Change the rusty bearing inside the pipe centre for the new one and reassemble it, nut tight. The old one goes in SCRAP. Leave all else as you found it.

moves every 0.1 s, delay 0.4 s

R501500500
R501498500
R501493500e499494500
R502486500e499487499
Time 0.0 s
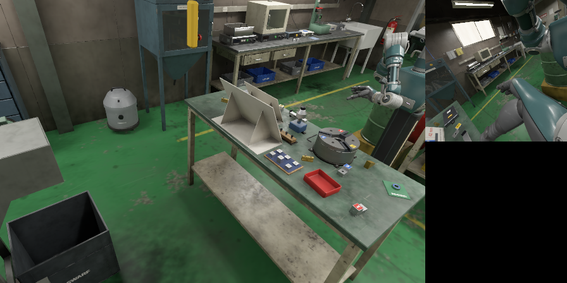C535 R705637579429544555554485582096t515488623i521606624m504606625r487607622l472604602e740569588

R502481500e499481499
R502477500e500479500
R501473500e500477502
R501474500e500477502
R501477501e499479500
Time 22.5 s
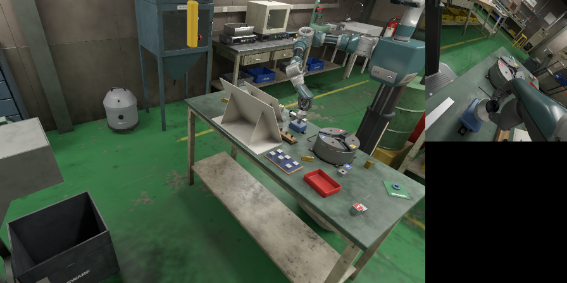C535 R641661576500600500573500431017t513529624i524563625m505559624r490543556l478542550e650585660

R502500501500480500500t504540480
R502499501500484500500
hold
Rt501540480i502474489m500487493
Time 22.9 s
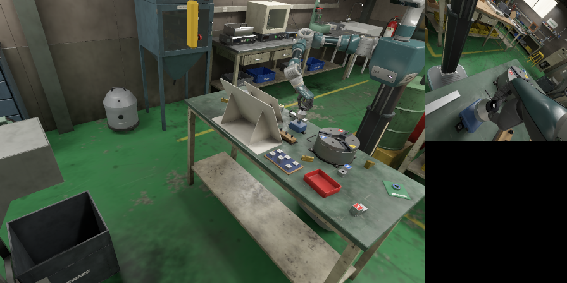C535 R641661576500600500590500456017t516529624i518564626m505558624r490543556l478542551e647586653

hold
hold
R501500502500476501500t504533486i498481493m500489495e494498479
R501500501500452501500t507527490i497485494m500491496
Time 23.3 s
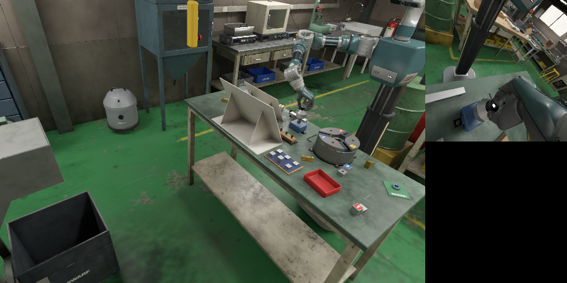C535 R641661576500600499596500473017t517529624i518565626m505558624r490543556l478542551e646586649

R500500500501441500500t509523492i497487495m501492497
R500500501500441500500t508520494i497488496m501493498
R500500501500441500500t507518495m500494498e496494465
R499500502500440501500t506517495
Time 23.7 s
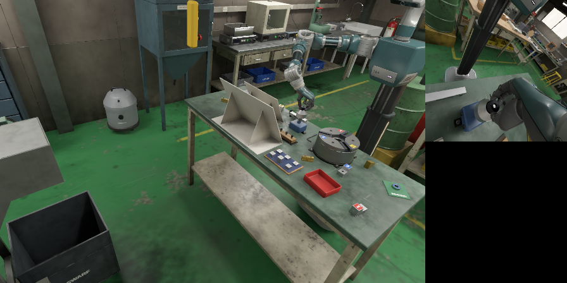C535 R642661576500600499600500496016t508531623i525563625m505560624r490543556l478542551e644586642

R498500501500440501500t506516495m500495498
R498500500499441501500e500486486
R497500500499441501500t506515496m501496499
R497499499499440501500i498487496
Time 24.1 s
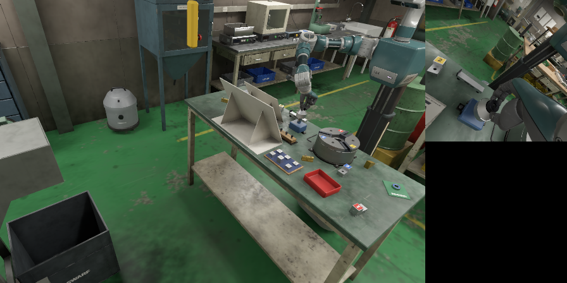C535 R642661576501600499568500573018t512530624i524564626m506560624r490543556l478542551e643584627

R497499498499440501500t507515496i498488496
R497500498498441501500
R498500497498441501500t508516496e503481523
R499500496498440500500m500497499e505489533
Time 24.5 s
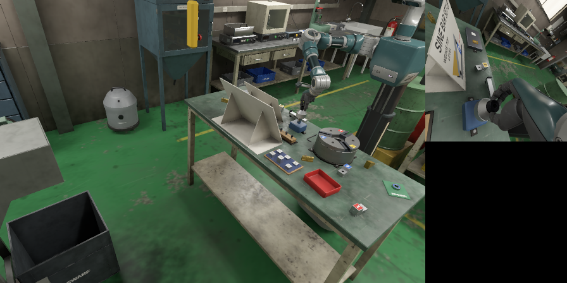C535 R642661577501600500487500599018t512529624i524564625m506561624r490543556l478542551e643578624

R499500496498440500500i498490497m500498499e507502550
R500500495498440499500e511512563
R501499495498440500500e517512568
R502499496497440500500e523504563
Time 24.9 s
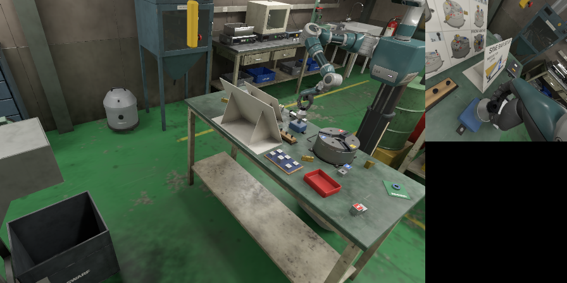C535 R642661577501600501411500545018t512528624i524563625m506560624r490543556l478542551e644572633

R503500496497440500500
R504499496498444499500
R504499496498463499500
R504499496497485500500
